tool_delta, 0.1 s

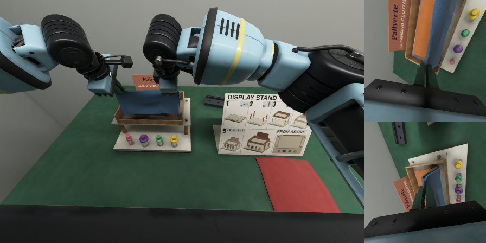R -37 259 389, 1 87 49, -1 49 -87, 6. L -230 258 388, 0 87 49, -2 49 -87, 6. Base. Camera 1372, 0 74 67, 100 0 0

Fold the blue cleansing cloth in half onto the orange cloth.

R492471517504500500501 L492470517505500500501
